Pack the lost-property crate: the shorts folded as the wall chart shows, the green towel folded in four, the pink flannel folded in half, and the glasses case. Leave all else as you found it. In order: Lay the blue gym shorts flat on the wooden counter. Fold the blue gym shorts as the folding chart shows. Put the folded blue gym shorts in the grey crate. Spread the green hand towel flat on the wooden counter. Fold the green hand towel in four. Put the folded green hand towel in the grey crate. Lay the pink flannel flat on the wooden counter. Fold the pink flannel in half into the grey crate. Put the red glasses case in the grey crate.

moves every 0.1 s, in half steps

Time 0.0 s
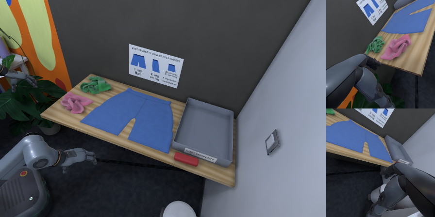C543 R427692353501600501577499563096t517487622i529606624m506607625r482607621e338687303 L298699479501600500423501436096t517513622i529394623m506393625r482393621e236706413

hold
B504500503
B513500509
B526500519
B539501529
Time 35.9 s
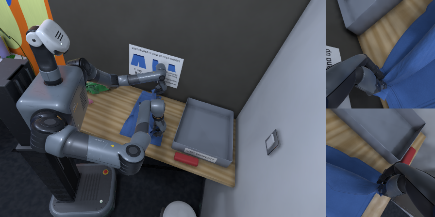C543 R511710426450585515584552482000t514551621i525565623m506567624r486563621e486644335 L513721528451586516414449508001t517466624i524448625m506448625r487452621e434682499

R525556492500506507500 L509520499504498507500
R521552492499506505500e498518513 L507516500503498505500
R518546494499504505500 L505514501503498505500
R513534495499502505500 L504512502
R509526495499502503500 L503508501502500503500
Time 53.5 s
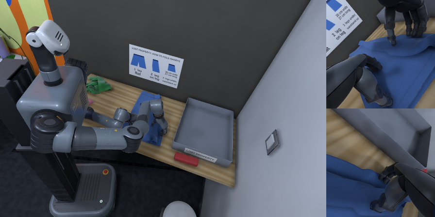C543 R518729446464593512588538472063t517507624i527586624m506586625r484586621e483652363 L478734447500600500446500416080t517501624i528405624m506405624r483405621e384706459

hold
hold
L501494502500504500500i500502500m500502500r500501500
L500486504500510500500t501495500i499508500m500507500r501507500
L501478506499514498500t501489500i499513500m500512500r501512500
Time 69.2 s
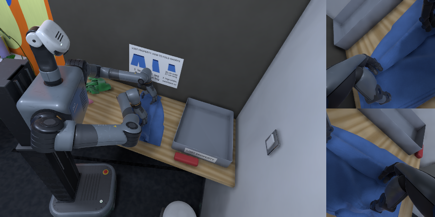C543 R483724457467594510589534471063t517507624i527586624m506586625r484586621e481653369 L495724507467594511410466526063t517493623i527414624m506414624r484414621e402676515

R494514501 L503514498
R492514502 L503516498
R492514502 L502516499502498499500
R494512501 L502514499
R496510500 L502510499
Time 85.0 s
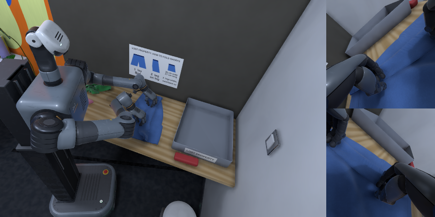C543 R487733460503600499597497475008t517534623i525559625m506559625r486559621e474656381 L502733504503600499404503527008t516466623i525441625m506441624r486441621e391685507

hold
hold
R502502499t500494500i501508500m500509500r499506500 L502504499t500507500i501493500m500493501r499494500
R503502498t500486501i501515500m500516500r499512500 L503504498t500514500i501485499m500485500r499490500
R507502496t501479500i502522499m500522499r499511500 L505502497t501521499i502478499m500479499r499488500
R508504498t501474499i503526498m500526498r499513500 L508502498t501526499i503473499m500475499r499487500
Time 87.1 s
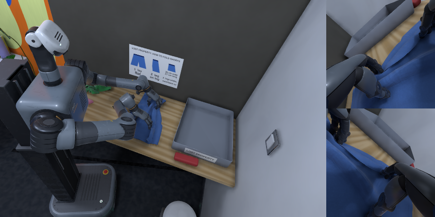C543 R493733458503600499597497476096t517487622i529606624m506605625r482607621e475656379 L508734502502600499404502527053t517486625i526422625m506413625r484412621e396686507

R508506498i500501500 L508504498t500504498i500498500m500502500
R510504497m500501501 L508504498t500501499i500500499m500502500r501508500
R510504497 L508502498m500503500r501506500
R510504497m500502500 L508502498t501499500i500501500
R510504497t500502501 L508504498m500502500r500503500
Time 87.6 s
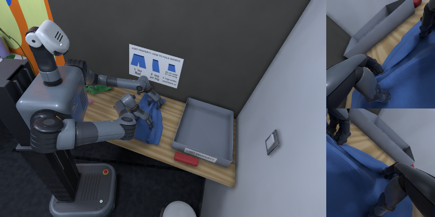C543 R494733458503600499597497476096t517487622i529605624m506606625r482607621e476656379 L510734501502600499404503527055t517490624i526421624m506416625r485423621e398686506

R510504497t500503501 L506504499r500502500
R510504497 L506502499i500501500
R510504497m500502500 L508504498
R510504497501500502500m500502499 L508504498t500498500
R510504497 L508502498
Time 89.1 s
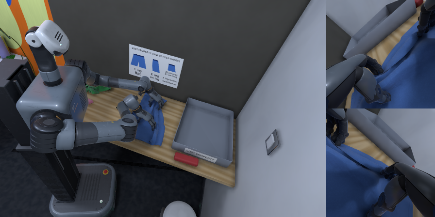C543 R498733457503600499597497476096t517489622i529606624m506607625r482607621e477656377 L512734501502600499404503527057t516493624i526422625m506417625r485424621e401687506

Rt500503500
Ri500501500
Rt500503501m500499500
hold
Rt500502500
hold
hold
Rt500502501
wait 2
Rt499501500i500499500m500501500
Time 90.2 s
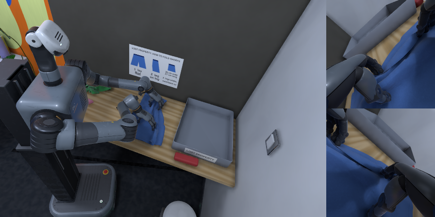C543 R499733456503600499597497476096t518491622i529606623m506607625r482607621e477655377 L512734500502600499404503527057t516493624i526422625m506417625r485424621e401687506

hold
hold
hold
Rt500501500i500501500
hold
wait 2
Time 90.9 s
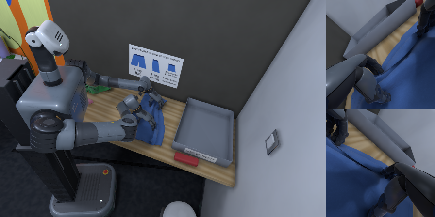C543 R499733456503600499597497476096t517491622i529606623m506607625r482607621e477656377 L512734501502600499404503527057t516493624i526422625m506417625r485424621e401687506

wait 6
Rt501502501i500499500
hold
hold
Rt500501500i500501500
hold
hold
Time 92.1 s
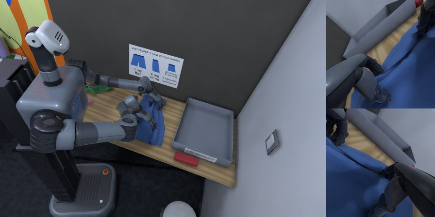C543 R499733456503600499597497476096t518491622i529606623m506607625r482607621e477656377 L512734500502600499404503527057t516493624i526422625m506417625r485424621e401687506

Rm500499500
hold
hold
hold
hold
Rm500500501
Rm500500501
hold
hold
Rm500500499
hold
hold
hold
Rm500500501
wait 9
Ri500501499
hold
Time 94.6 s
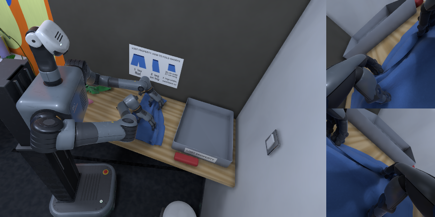C543 R499733456503600499597497476096t518491622i529605624m506607625r482607621e477656377 L512734500502600499404503527057t516493624i526422625m506417625r485424621e401687506

hold
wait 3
Ri501505498
R502500499t499513503i500497500m500495500r500495500 L501500502t501491500i500503500m500502500
R502492499t499518502i499491500m500490500r501490500 L500492500t501481498i499508499m500505499
R503480501i499490500m500488500r501488500 L500482500t502471496i499514498m500507499
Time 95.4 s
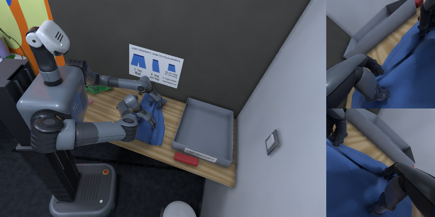C543 R499732456502600499597498476077t517504624i528596626m506600625r483599621e477655376 L512733500502600499404503528041t517481623i526427624m506420624r485424621e400687506

R503468501t500510500i499492499m500488500r501489500 L500468500t501476495i499514497m500509498r500505500
R499460498t500506499i499492499m500488500r501488500 L500458500t501489498i499508499m500507500r501508500
R498454497t500501500i499489500m500488500r501488500 L498452501501500502500t500501500m500506500r501509500
R499452491499500503500t500501500i500495500m500495500r500495500e514472485 L497448502501498502500t499506502i500500501r501507500
R500452484t500501500i500495500m500495500r500495500 L493446504501496502500t499506502r500505500
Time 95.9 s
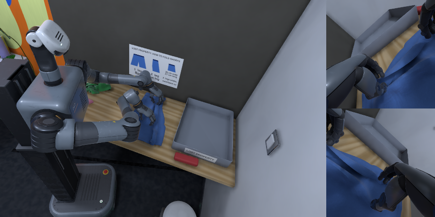C543 R499722456501600499597498476057t517510624i527584625m506584625r484584621e480650374 L512722501502600499404502527019t518468621i525437623m506429624r486434621e401683509

R502454476t501512499i500494500 L490448506501496502500t499513503i501488502m500496501r499491500
R499458470501500502500t500499500i500499500m500499500r500499500 L488448507501496502500t499517502i502482502m500490501r499488500
R498472478t500505500i500496500m500497500r500499500 L491466505t500514501m500490501r499488500
Rt500496500i500501500m500499500 L497488502i501492500r499492500
Rt500498500
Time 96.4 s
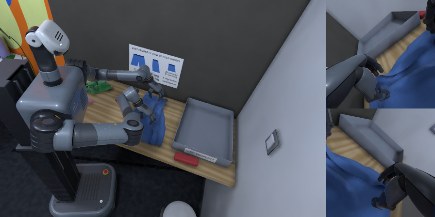C543 R499713450501600500597499476049t517515624i527580625m506581625r484581621e483647367 L510712502501600500403501525051t517487624i527419625m506419625r485421621e400680511

R501500502
hold
Lr500499500
R499500498
hold
hold
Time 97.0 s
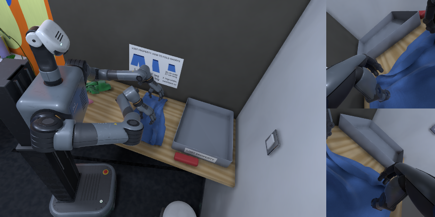C543 R499713450501600500597499476051t517513624i527581625m506581625r484581621e483646367 L510712502501600500403501525052t517487624i527419625m506419625r484419621e400680511

hold
hold
L501500497
R500500496 L501500495 B501500501
B501500504
R498500497500502500500 L500500496500502500500 B502500506
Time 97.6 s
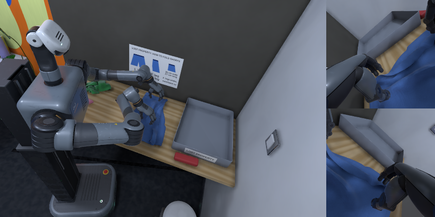C543 R499713450501600500597499476051t517513624i527581625m506581625r484581621e484647367 L510712502501600500403501524052t517487624i527419625m506419625r484419621e400681511

R497500495 L499500494 B502500509
R496500493500502500500 L499500491500502500500 B503500511
R497500488 L500500488500502500500 B504500512
R500500484500504500500 L504500484500504500500 B504500513
R500500481500506500500 L508500479500504500500 B505500515
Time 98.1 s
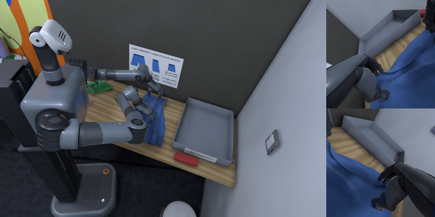C543 R498713452501600500597499477051t517513624i527581625m506581625r484581621e487647369 L508712504501600500403501523052t517487624i527419625m506419625r484419621e398681512

R499500479500506500500 L509498476500506500500 B505500517
R498500478500506500500 L511498475500506500500 B506500519
R499500475500506500500 L512500472500506500500 B506500519
R499500470500506500500 L512500470500506500500 B507500520
R501500467500508500500 L515500466500508500500 B507500521
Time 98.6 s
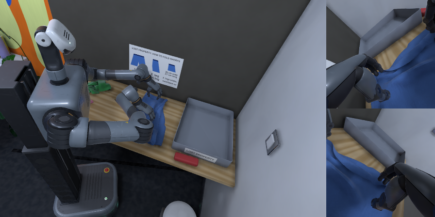C543 R497713453501600500598499478051t517513624i527581625m506581625r484581621e494648371 L506712506501600500402500521052t517487624i527419625m506419625r484419621e397681512

R501500467500508500500e507498477 L516498465500508500500 B507500523
R502500468500508500500e507498477 L515500463500508500500 B507500524
R501500467498508501500e507498477 L517500462500508500500 B507500524
R500500465498510501500 L519500461500510500500 B508500524
R503500461500510500500 L521498460500510500500 B508500524
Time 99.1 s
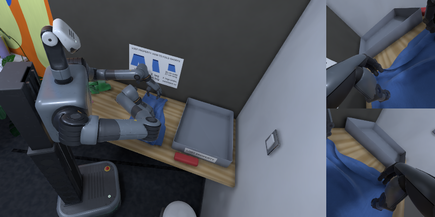C543 R496713454500600500598500479051t517513624i527581625m506581625r484581621e502648375 L506712506500600501402500521052t517487624i527419625m506419625r484419621e396682513

R503500461500510500500 L519500458500510500500 B508500524
R503500461500510500500 L519500458500510500500 B507500524
R501498462500510500500 L519498458499510498500 B507500524
R502500464500508500500 L521500460499508498500 B507500524
R504500463497508499500 L521500460500508500500 B508500523
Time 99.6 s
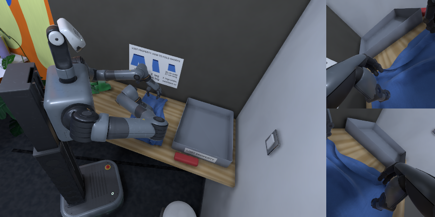C543 R496713454501600501598500480051t517513624i527581625m506581625r484581621e510649378 L505712506501600500402501520052t517487624i527419625m506419625r484419621e396684513

R504500463497510499500e507496477 L521500460500510500500 B507500522
R505500465500510500500 L522500462500510500500 B507500521
R505500465500508500500 L519500461500508500500 B506500520
R504500467500508500500 L518498464500508500500 B506500519
R503500470500508500500 L517498467500508500500 B506500517
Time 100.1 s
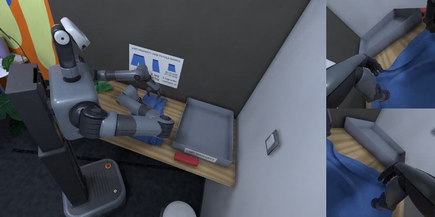C543 R497713453501600500598499479051t517513624i527581625m506581625r484581621e517650381 L506712505501600500402501521052t517487624i527419625m506419625r484419621e397685513

R504500472500508500500 L518500468500508500500 B505500516
R505500474498508501500 L518500471500508500500 B504500514
R502500476500506500500 L514500473500506500500 B504500512
R501498478500504500500 L512500477500506500500 B504500510
R505500481500504500500 L513500478 B503500509
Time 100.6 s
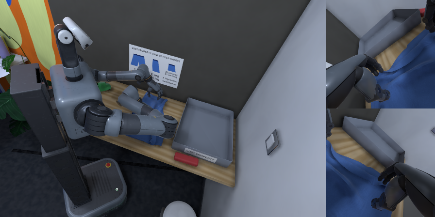C543 R497713452500600500598500478051t517513624i527581625m506581625r484581621e521651383 L507712504500600501403500523052t517487624i527419625m506419625r484419621e399685513

R504500484500506500500 L513500483500504500500 B502500507
R504500486 L511500487 B501500505
R501500490 L507498489499504498500
R502500492499502498500 L506498490
R503500494 L505498492500502500500
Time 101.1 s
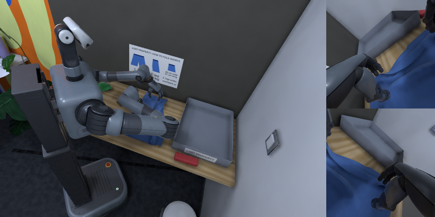C543 R498713450501600500597499476051t517513624i527581625m506581625r484581621e522651382 L509712502501600500403501524052t517487624i527419625m506419625r484419621e400686513

R502500496500502500500 L504500495
Re503492501
hold
hold
hold
hold
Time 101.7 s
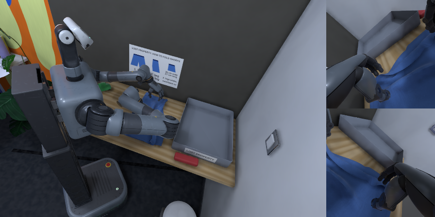C543 R499713450501600500597499475051t517513624i527581625m506581625r484581621e523650382 L510712502501600500403501525052t517487624i527419625m506419625r484419621e401686513

R501500502501500502500t500504500i500496500m500495500r500495500e503490501 L495500499500496500500
R504500502502500503500t500510500i499490500m500490500r501490500e504482500 L487500498500490500500
R506498506501500506500t500512500i499488500m500488500r501488500e505482497 L479500496500486500500
R508498509502498508500t500511500i499488500m500488500r501488500e504484495 L471500494500480500500
R509500511504498511500t500510500i499488500m500488500r501489500e504486491 L465502493500476500500
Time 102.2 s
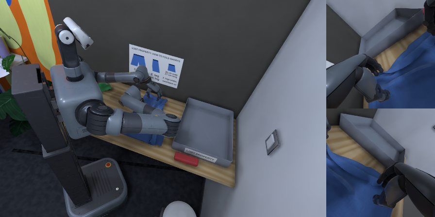C543 R500713451497600502597504476027t517524624i525568625m506568625r486568621e524646381 L505712501501600500401501515052t517487624i527419625m506419625r484419621e397688511

R509500511504498511500t500509500i499494500m500494500r501494500 L464502491500474500500
R510500513504498511500t500503500i500496500m500496500r500496500 L464502491500472500500
R510500513504500514500t500501500m500499500 L466502490500472500500
R508500514504500514500t500505498i500495499m500497499 L468502489500472500500
R508500514504498511500t500502500i500499500m500499500 L469504486500472500500
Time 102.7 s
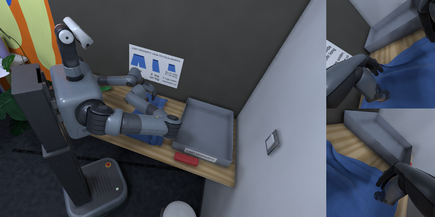C543 R502713455486599505596515477013t517531624i525561625m506561625r486561621e524645378 L497712499501600500400501492052t517487624i527419625m506419625r484419621e387692506

R506502515504498511500t500501500 L473504486501472502500
R506502515504500511500 L475504485501472502500
R506502515504498511500 L478504483500472500500
R506502515502498508500 L480506482500472500500
R506504518504498507500 L481508483500472500500
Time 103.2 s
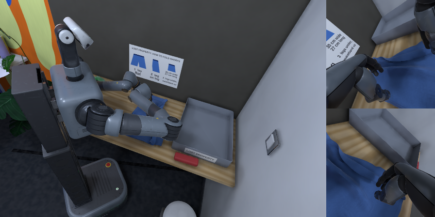C543 R503713459475597508594526479010t517533623i525560625m506560625r486561621e524646377 L489714494500600500407501463052t517487624i527419625m506419625r484419621e384696499

R504506519504496507500 L481510483500472500500
R503510517503496505500 L482512481500472500500
R501512518503498505500 L482512481500472500500
R500512519504498507500 L483516480500472500500
R500514519504496507500e496516505 L483518480500472500500
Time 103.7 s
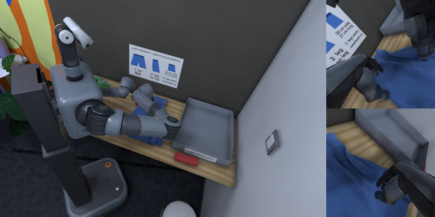C543 R504716464469595510593532483010t517533623i525560625m506560625r486561621e524648378 L485717489501600500420501440052t517487624i527419625m506419625r484419621e382700491

R500516519504496507500e495520503 L483520480500472500500
R500516519504496507500 L486520480500472500500
R499516522504498507500 L488520479500472500500
R499518522503498505500 L487522478500474500500
R498516520503498505500 L488522479501476502500
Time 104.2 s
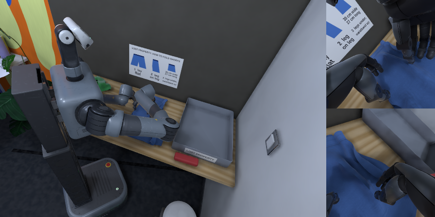C543 R503720470463592512591539487010t517533623i525560625m506560625r486561621e522652380 L481722484501600500439501421052t517487624i527419625m506419625r484419621e382703482

R496514516503498505500 L492518482500478500500
R498512513502498503500 L496514486500484500500
R501508509501498502500 L497510490500490500500
R499504505
L499502498500498500500
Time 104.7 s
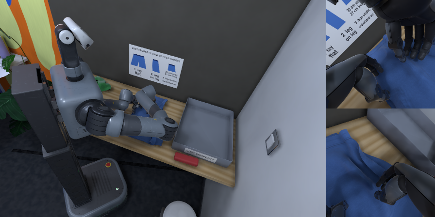C543 R503723473460591513590541489010t517533623i525560625m506560625r486561621e521654382 L479726481500600500450501414052t517487624i527419625m506419625r484419621e383705477

hold
hold
R500504500 L500502500
R498506501 L500506500
R497510502 L498510501498500501500
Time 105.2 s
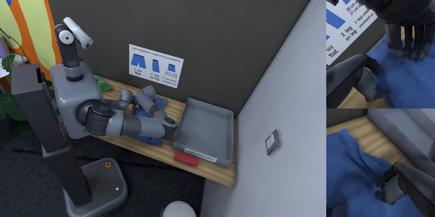C543 R502724473460591513590541489010t517533623i525560625m506560625r486561621e521654382 L479726481500600501450501413052t517487624i527419625m506419625r484419621e383705477

R498514504 L498514501
R498518504 L498516501
R496520505501500502500 L500518500e495498508
R496520505 L500516500
R498516504 L501514502
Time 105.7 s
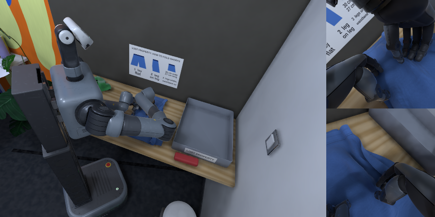C543 R502728474459590513590542489010t517533623i525560625m506560625r486561621e520657384 L479730481500600500450500413052t517487624i527419625m506419625r484419621e382705478

R497512502 L500512500
R498508501 L500508500
L500504500
R500502500
hold
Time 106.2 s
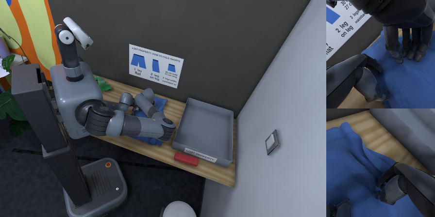C543 R501731475459590513590542489010t517533623i525560625m506560625r486561621e520658384 L479732481500600500450500413052t517487624i527419625m506419625r484419621e381704478

hold
hold
L500502500
L500506500
L500508500
L500508500
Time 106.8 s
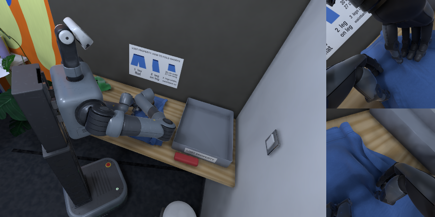C543 R501731475459590513590542489010t517533623i525560625m506560625r486561621e520658384 L479733481500600500450500413052t517487624i527419625m506419625r484419621e381704478

L498506501
L498506501
hold
L500506500
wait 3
R500502500
L500508500
R500504500
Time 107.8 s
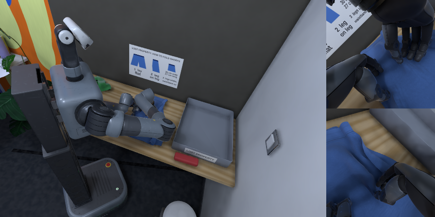C543 R501731475460590513590542489010t517533623i525560625m506560625r486561621e520658384 L479734481500600500450500413052t517488624i527419625m506419625r484419621e381704478

R501504502 Li500501500
R501504502
R500504500
R500504500
R500500500 Li500500499
Rm500501500
Lm500499500
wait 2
Ri500501499
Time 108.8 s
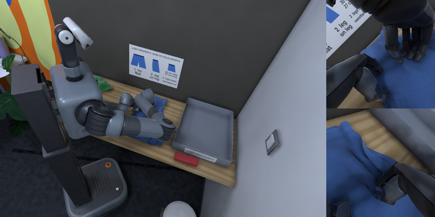C543 R501731475460590513590542489010t517533623i525560625m506560624r486561621e519658384 L479734481500600500450500413052t517488624i527419624m506419624r484419621e381704478

Li500501501
R503502501
R506502499
R511500498t500501500i500502501r500498500
R514500496t501506499i500499500m500499500r500495500
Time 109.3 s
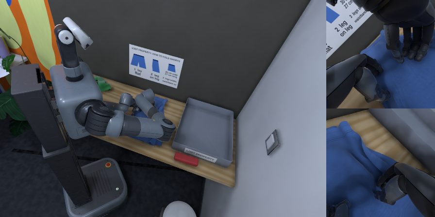C543 R502731475459590513590542489010t517533623i525560624m506560624r486561621e520658384 L479734481500600500450500413052t517488624i527419625m506419624r484419621e381704478

R518500494t501511497i500496499m500497499
R522502494t500498500i500499500m500501500r500502500 Lt500500499
R522502494i500501501
R522500494
R522500494m500502501 Lm500499501
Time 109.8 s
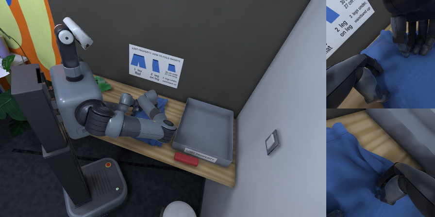C543 R507731473459590513590542489009t517534623i525560624m506559624r486560621e520657381 L479734481500600500450500413052t517488623i527419625m506419624r484419621e381704478

R524502493 Lt500499501
R524502493
R524500493i500501500
R522500494
R522502494
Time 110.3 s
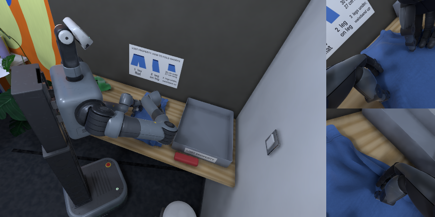C543 R513731471459590513590542489010t517533623i525560624m506560624r486560621e521657378 L479734481500600500450500413052t517488624i527419625m506419625r484419621e381704478

R522502494m500502501 Lt501500500
R520502495
R514500496
R510500497
R508502498
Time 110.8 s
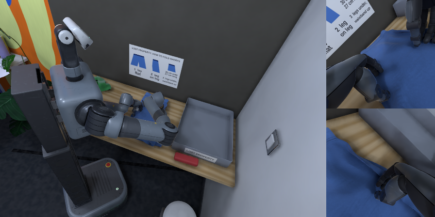C543 R517731470459590513590542489010t517533623i525560624m506560625r486560621e522656377 L479734481500600500450500413052t517488624i527419625m506419625r484419621e381704478

R504502500
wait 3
Lm500498500
R503502501
R506502499
R512500497
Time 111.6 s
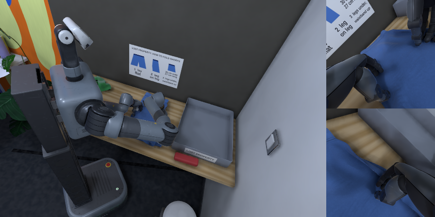C543 R518731469460591513590542489010t517533623i525560624m506560625r486560621e522656377 L479734481500600500450500413052t517488624i527419625m506419624r484419621e381704478

R520500495 Lm500499500
R524502493
R527502491
R529502490e504490491
R530502492e504490491
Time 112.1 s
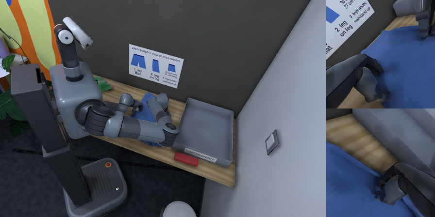C543 R525731467460591513590542489010t517533623i525560624m506560625r486560621e522655374 L479734481500600500450500413052t517488623i527419625m506419624r484419621e381704478

R530502492e502496492
R526502494m500503500r500500499e502496492
R525502492
R524502493 Lt500499501
R522502494m500502501
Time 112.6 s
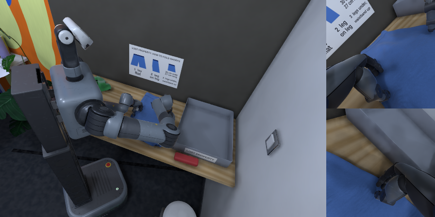C543 R531731465460591513590542489011t517533623i525560624m506561624r486560620e523653373 L479734481500600500450500413052t517488624i527419625m506419624r484419621e381704478

R520502495r500500501 Li500500499
R520500495m500501501 Lm500499501
R518500494
R516502495 Lt501500499
R514502496m500498499
